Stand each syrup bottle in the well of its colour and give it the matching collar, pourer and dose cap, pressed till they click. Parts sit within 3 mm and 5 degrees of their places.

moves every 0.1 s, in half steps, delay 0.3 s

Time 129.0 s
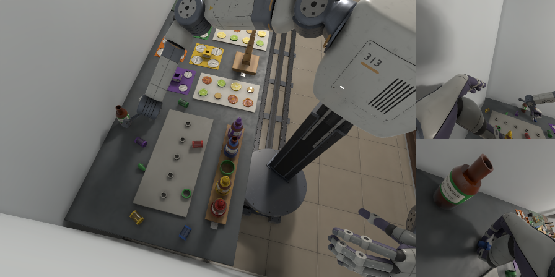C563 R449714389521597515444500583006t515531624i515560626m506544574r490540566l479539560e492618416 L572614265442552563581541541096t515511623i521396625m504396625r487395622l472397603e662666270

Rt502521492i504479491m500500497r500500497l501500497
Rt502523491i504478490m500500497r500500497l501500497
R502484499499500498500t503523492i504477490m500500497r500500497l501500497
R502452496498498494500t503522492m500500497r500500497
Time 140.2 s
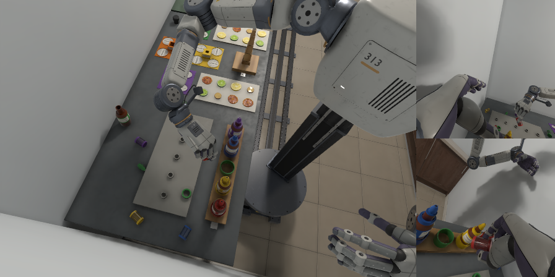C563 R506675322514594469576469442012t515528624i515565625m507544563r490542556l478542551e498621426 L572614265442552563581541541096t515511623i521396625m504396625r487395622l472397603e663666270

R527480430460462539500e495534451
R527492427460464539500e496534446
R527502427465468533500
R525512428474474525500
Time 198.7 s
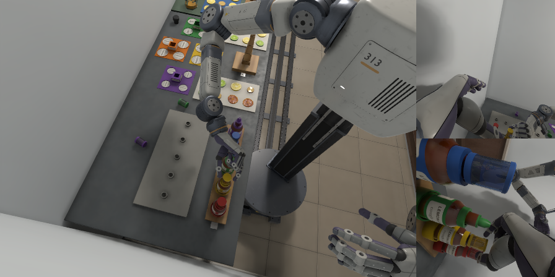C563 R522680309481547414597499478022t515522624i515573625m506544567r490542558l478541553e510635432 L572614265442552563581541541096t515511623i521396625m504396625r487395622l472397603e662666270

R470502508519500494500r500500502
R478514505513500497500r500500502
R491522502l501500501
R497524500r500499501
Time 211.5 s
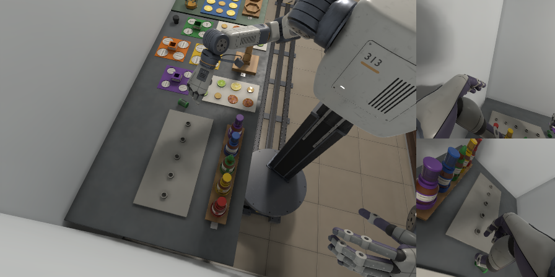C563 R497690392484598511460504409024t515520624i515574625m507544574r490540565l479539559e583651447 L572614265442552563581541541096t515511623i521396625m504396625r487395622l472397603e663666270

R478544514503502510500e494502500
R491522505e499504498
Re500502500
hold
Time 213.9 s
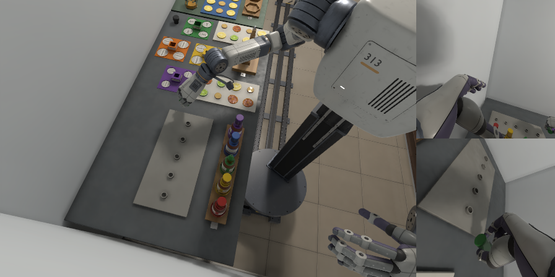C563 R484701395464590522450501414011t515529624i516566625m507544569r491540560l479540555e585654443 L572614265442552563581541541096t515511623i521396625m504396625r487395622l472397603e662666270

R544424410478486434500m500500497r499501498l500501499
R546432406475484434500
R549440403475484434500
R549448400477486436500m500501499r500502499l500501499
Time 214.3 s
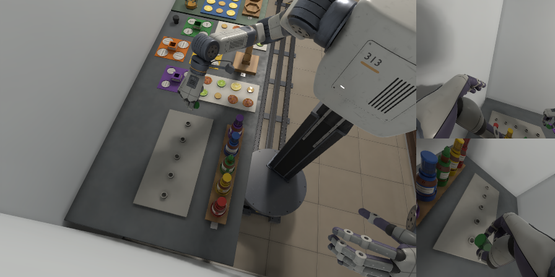C563 R494685379502600508460508409011t515529624i516566625m507544565r491541557l479540552e565652448 L572614265442552563581541541096t515511623i521396625m504396625r487395622l472397603e663666270

R551456396478486434500
R554466393477486433500
R554480391477486436500e459542419
R555496389476488439500e483552409
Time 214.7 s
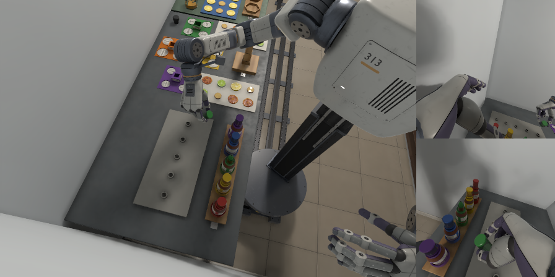C563 R506673359544589495473508404011t515529624i516566625m507545563r490542556l478541551e544653442 L572614265442552563581541541096t515511623i521396625m504396625r487395622l472397603e663666270

R552506398480490449500
R546512416487494466500t502513497l500501500
R534516442493496482500
R520524467
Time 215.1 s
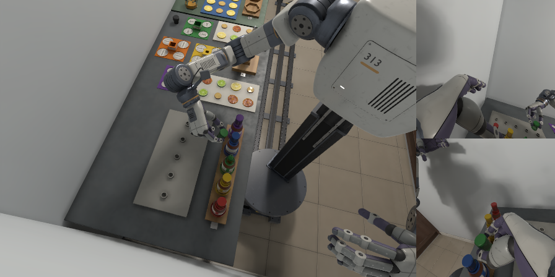C563 R519669337579560490486503401012t515529624i516566625m507545563r490543556l478541551e535660426 L572614265442552563581541541096t515511623i521396625m504396625r487395622l472397603e662666270

R507522486
R502514496500502500500
hold
R500500500
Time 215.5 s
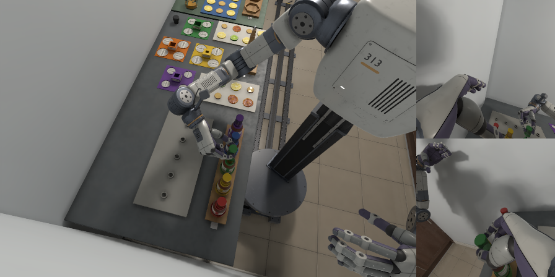C563 R525672326586550490489500401012t516529624i516566625m507545563r490543556l478542551e536666416 L572614265442552563581541541096t515511623i521396625m504396625r487395622l472397603e662666270

hold
R500500500
R500506500500500506500
R501514502501500510500
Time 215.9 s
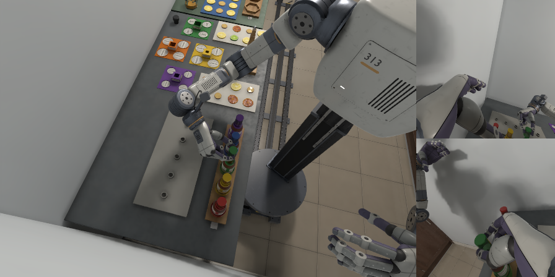C563 R525673326586550490488500401012t516529624i516566625m507545563r490543556l478542551e537666416 L572614265442552563581541541096t515511623i521396625m504396625r487395622l472397603e662666270

R501522502502500509500
R501528502
R500528500
R500524500
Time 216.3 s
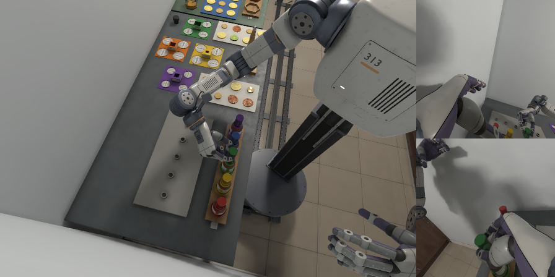C563 R525675326584554490488500401012t516529624i516566625m507545563r490543556l478542551e537666416 L572614265442552563581541541096t515511623i521396625m504396625r487395622l472397603e662666270

R500514500
hold
hold
R500508500
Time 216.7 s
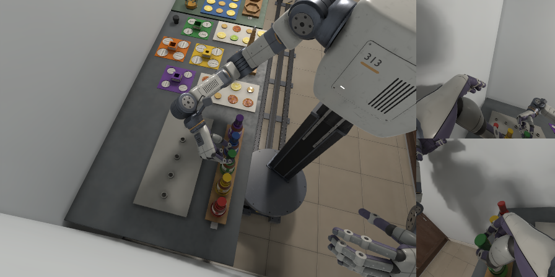C563 R525680326583554490488500401012t516529624i516566625m507545563r490543556l478542551e538667417 L572614265442552563581541541096t515511623i521396625m504396625r487395622l472397603e662666270

R500516500t502510497i501491498
R500518500t500503499i500497499
R500514500t500499500i500501500
Rt499497500i500503500
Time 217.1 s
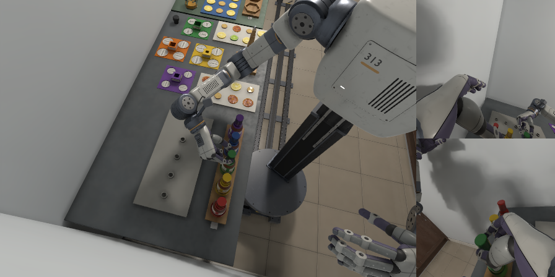C563 R525681326583554490488500401012t516529624i516566625m507545563r490543556l478542551e539667417 L572614265442552563581541541096t515511623i521396625m504396625r487395622l472397603e662666270

R500498500t500496500i501504500
R500478500501500504500i500503500
R500460500501500510500t500496500i500501500m500499503r500499502l500499502
R500456503502500511500t499497500i499501500m500499507r500499504l500499503
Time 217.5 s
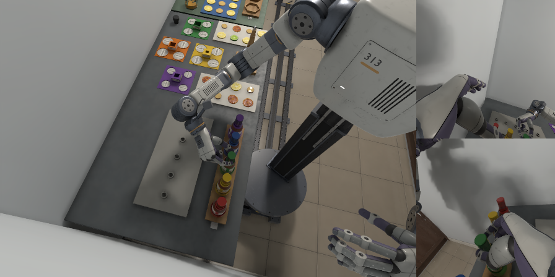C563 R525684326583554490488500401015t516527624i516569625m507545563r490543556l478542551e539667416 L572614265442552563581541541096t515511623i521396625m504396625r487395622l472397603e662666270

R501462510502500511500m500498507r500497505l501498505
R503476521501500510500m499500506r500499506l500499503
R502490530501500510500m499500504r500500504l501498503
R501504528502500509500i500501500m500500503r500501503l501499503e514496520
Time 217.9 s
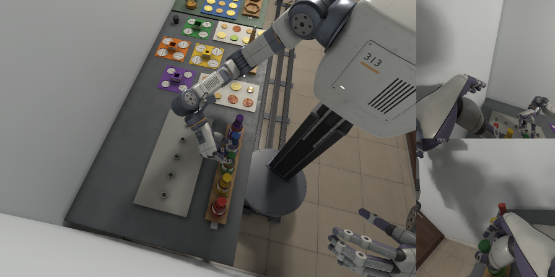C563 R525677327580560491488501401020t516522624i516571625m507544568r490542559l478541553e538666418 L572614265442552563581541541096t515511623i521396625m504396625r487395622l472397603e662666270

R500514518501500507500m500500502r500500502l501499503e513500512
R501520507r500500502
R501524502r500499501
R501526502l500500501
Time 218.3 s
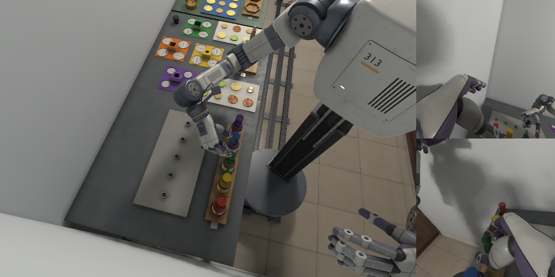C563 R525676332575565491488501401021t515522624i515572625m506543573r490541564l479539558e538664423 L572614265442552563581541541096t515511623i521396625m504396625r487395622l472397603e662666270

R501530502i498501501
R500528503i496502501
R500526503
Ri494503501
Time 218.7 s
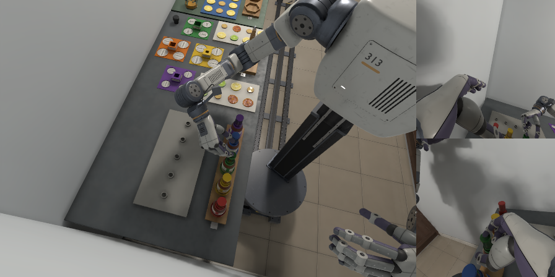C563 R525678332575566489488498401020t515522624i518571624m506543574r490540566l479539559e540664423 L573614265442552563581542541096t515511623i521396625m504396625r487395622l472397603e662666270

hold
Ri493503501
R500514503i493504501
R498490501509500498500i493504501
R489470499509504495500
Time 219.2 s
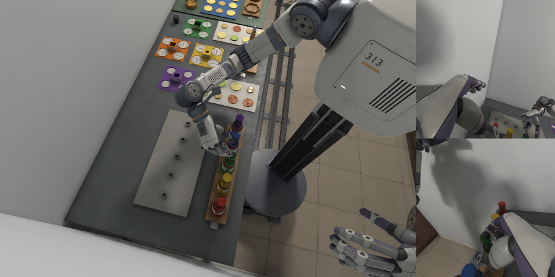C563 R525678332575565488488496401020t515522624i518571625m506543574r490540566l479539560e540665423 L573614265442552563581542541096t515511623i521396625m504396625r487395622l472397603e663666270

R474456494505510490500i495503500
R454446487501518483500i500499499
R436442481499524477500i501498499
R424442479498528473500i501497499
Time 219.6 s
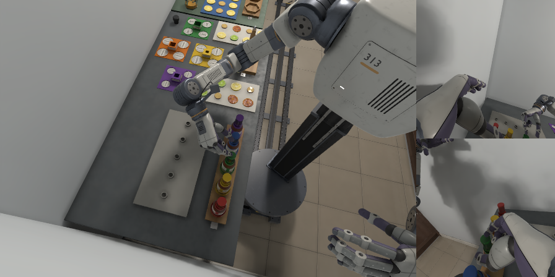C563 R524674332576564489486500401022t515522624i514575626m506543574r490540566l479539560e539664423 L572615265442552563581541541096t515511623i521396625m504396625r487395622l472397603e662666270

R419444480498528473500i501499500
R432454482499522477500
R450462485500514487500
R471476491500506494500
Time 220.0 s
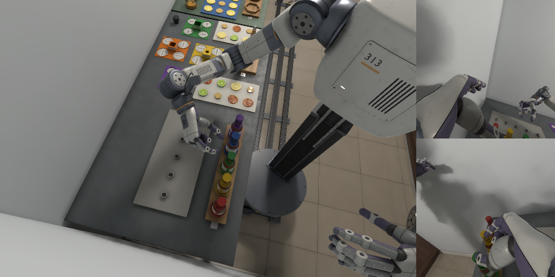C563 R511662328582551475470503405021t515522624i515573625m506543574r490540566l479539560e533663419 L572614265442552563581541541096t515511623i521396625m504396625r487395622l472397603e662666270

R489490496
hold
Re505506493
R500500500
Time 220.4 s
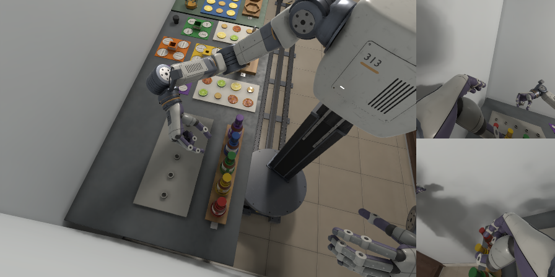C563 R502654325584544468462505408021t515522624i515573626m506543574r490540566l479539560e527661415 L572614265442552563581541541096t515511623i521396625m504396625r487395622l472397603e662666270

hold
hold
hold
hold
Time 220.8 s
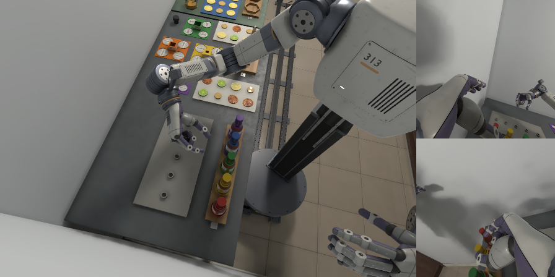C563 R502654325584544468462506408021t515522624i515573626m506543574r490540566l479539560e527662414 L572614265442552563581541541096t515511623i521396625m504396625r487395622l472397603e662666270

hold
hold
hold
hold
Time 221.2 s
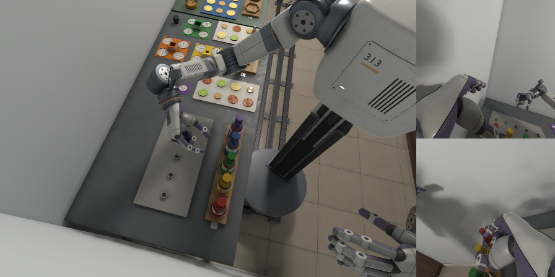C563 R502654325584544468462506408021t515522624i515573626m506543574r490540566l479539560e527662414 L572614265442552563581541541096t515511623i521396625m504396625r487395622l472397603e662666270

hold
hold
hold
hold
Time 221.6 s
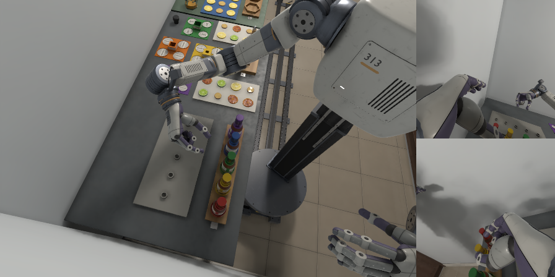C563 R502654325584544468462506408021t515522624i515573626m506543574r490540566l479539560e527662414 L572614265442552563581541541096t515511623i521396625m504396625r487395622l472397603e662666270

done
